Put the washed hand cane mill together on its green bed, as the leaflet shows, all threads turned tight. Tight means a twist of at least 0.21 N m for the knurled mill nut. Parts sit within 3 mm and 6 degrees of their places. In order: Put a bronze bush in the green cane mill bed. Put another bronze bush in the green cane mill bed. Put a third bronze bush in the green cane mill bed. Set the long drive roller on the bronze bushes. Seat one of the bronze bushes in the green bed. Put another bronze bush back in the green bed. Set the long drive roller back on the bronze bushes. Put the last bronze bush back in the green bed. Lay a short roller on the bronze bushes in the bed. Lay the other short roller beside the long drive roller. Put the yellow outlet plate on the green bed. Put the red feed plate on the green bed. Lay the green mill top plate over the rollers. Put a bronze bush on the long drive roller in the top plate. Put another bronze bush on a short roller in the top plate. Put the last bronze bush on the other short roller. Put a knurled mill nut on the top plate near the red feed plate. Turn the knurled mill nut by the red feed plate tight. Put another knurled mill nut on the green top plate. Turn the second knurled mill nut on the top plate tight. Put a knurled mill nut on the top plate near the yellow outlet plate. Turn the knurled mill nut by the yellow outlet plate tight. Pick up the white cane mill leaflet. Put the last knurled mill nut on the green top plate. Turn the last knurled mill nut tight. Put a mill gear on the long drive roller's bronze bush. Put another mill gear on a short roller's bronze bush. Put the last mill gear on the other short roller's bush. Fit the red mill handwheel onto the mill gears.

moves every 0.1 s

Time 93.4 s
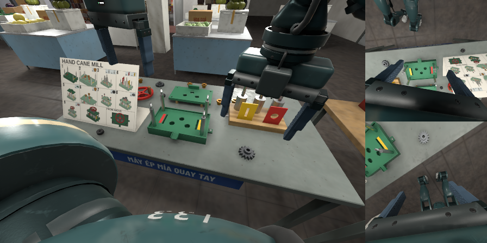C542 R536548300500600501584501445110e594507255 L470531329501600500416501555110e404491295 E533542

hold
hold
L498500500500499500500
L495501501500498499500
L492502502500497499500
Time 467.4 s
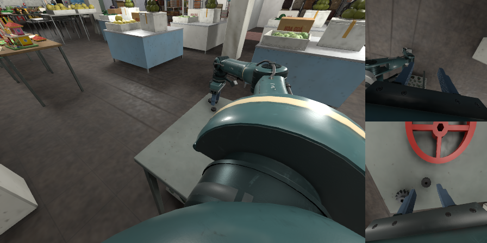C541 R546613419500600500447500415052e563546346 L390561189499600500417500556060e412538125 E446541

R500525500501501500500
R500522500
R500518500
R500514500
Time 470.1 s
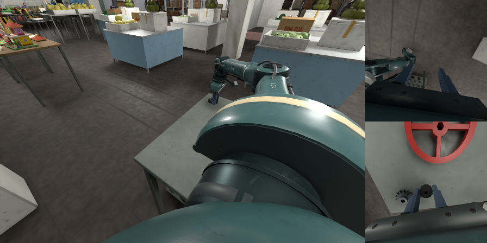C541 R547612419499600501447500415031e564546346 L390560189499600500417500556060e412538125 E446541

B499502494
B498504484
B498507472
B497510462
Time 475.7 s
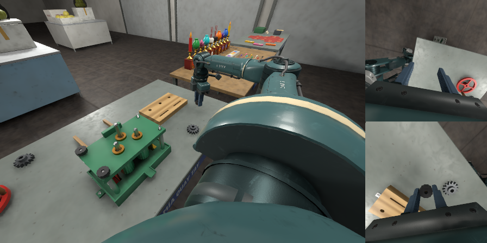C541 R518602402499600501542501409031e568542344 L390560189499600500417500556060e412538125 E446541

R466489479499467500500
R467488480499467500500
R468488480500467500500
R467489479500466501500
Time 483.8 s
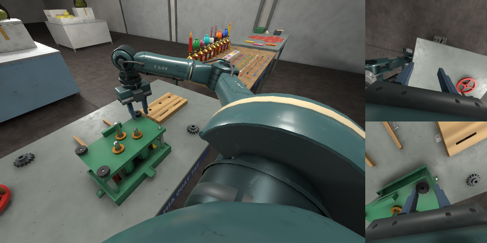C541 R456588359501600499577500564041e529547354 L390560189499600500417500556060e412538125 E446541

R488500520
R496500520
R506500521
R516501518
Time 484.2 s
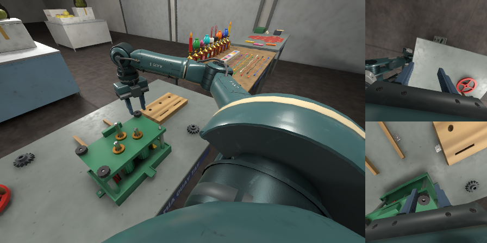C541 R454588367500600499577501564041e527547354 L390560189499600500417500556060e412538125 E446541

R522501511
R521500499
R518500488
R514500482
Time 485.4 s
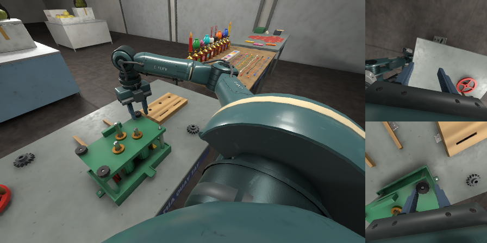C541 R457588358501600499577500564041e529548354 L390560189499600500417500556060e412538125 E446541

R489500519
R492500511
R496500500
R500500492e503498500
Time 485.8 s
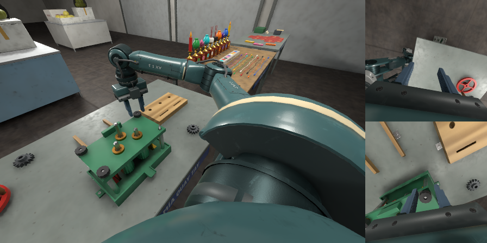C541 R453588363501600499577500564041e525548354 L390560189499600500417500556060e412538125 E446541

R505500489e507498500
R505500492e507498500 Le500501500
R503501496
hold
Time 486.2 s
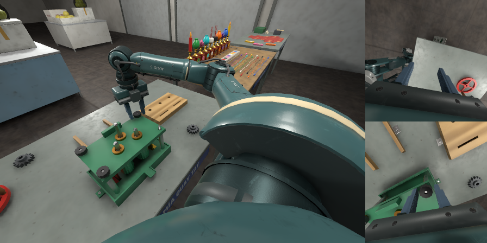C541 R454588359500600500577500564041e527547354 L390560189499600500417500556060e412538125 E446541

hold
hold
hold
R499500500500523500460
R500500500500547499500
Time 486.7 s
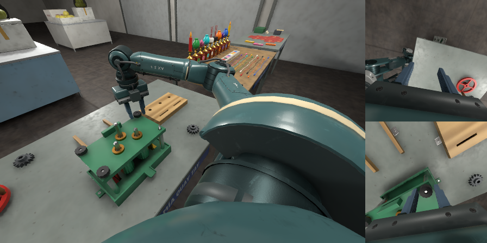C541 R454588359500600499585500553036e528547354 L390560189499600500417500556060e412538125 E446541

R500500500500555499500
R500500500500556499500
R500500500501556499500
R500500500501556499500
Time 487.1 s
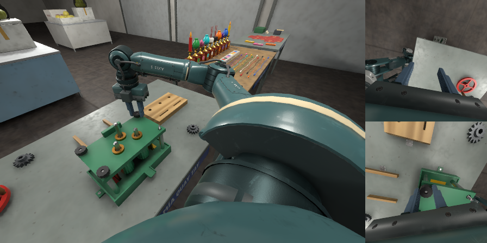C541 R454588359500600499596500473031e528548354 L390560189499600500417500556060e412538125 E446541

R500500500500556498500
R500500500500557498500
R500500500500556498500
R500500500500556498500
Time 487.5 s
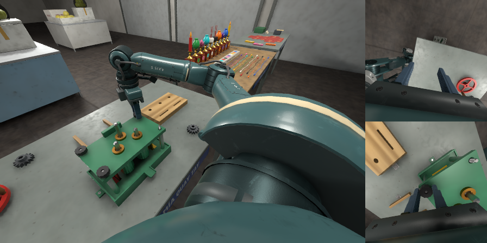C541 R454588359500600500544500410031e527549354 L390560189499600500417500556060e412538125 E446541

R500500500500557498500
R500500500500557499500e500499500
R500500500500556499500
R500500500500556499500
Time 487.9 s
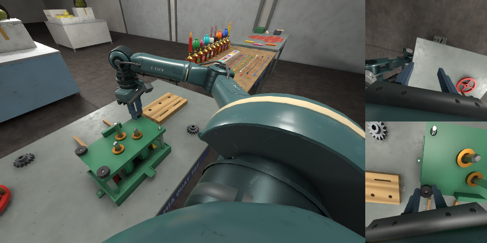C541 R454588359500600499463499407031e527549354 L390560189499600500417499556060e412538125 E446541

R500500500500556499500
R500500500500557499500
R500500501500556498500
R500500501500556498500
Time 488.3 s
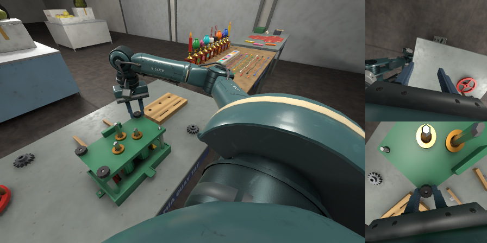C541 R454588359499600499410499457031e527550354 L390560189499600500417500556060e412538125 E446541

R500500501501556498500
R500500501501557498500e500499500
R500500501501556498500
R500500501500556498500
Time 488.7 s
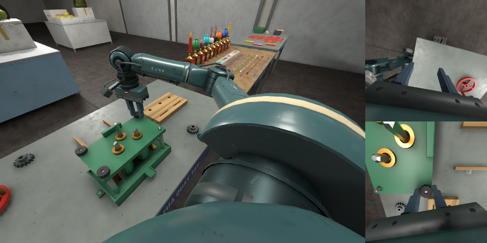C541 R454589359499600499412500547031e527550354 L390560189499600500417499556060e412538125 E446541

R500500500500557498500
R499500499500481501500
hold
hold
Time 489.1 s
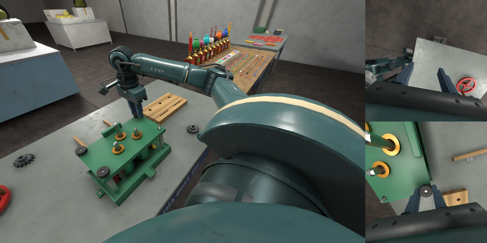C541 R454589359500600500421500562030e527551354 L390560189499600500417500556060e412538125 E446541

hold
R499500499
R499500499500506501500
R499500499500517501500
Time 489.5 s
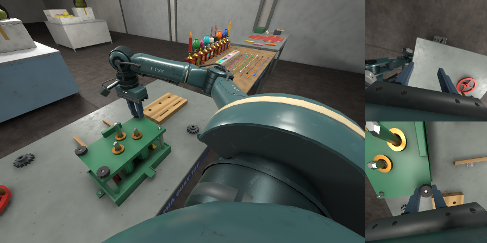C541 R454589359500600500415500553030e527550354 L390560189499600500417500556060e412538125 E446541

R499500499500524501500
R499500499500525500500
R499500499500520500500
R499500499500512500500
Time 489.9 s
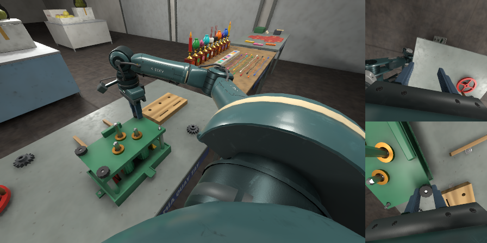C541 R454589359500600500435500576030e527551353 L390560189499600500417500556060e412538125 E446541

hold
hold
R500500500500500500500
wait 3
R500500500500500500512
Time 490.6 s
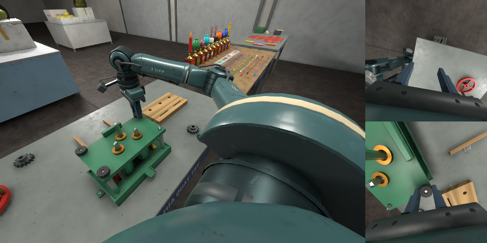C541 R454589359500600500437500577030e527551354 L390560189499600500417500556060e412538125 E446541

hold
hold
R500500500
hold
hold
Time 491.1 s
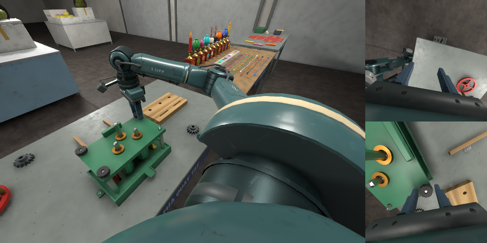C541 R454589359500600500437500577042e527551354 L390560189499600500417500556060e412538125 E446541

R499490500500502500500
R501479499500502500506
R514471495e511482502
R529468490500500500512e528481501
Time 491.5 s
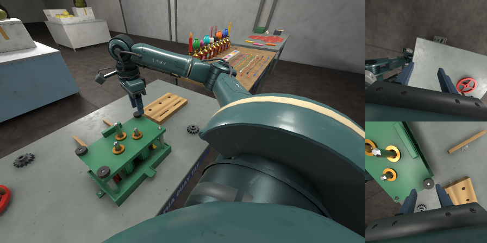C541 R458579358500600500438500579052e529547354 L390561189499600500417500556060e412538125 E446541

R542471486 Le500500500
R546478484500500500504
R538485487
R525489492
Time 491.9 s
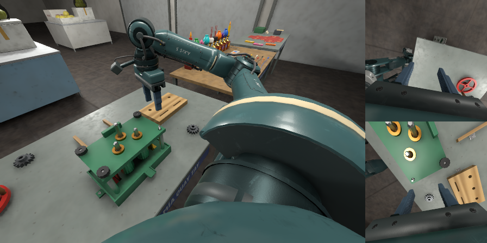C541 R475570352499600500438499579060e544543353 L390560189499600500417500556060e412538125 E446541

R512495496
hold
hold
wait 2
B500502500
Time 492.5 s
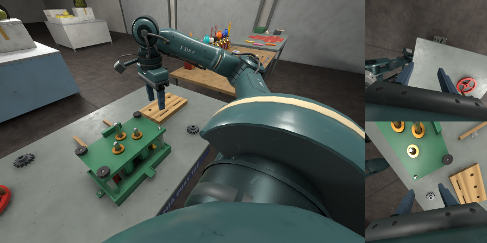C541 R477570351499600500438500579060e547543352 L390560189499600500417500556060e412538125 E446541

B499504500
B498507500
B498509500
B498511500
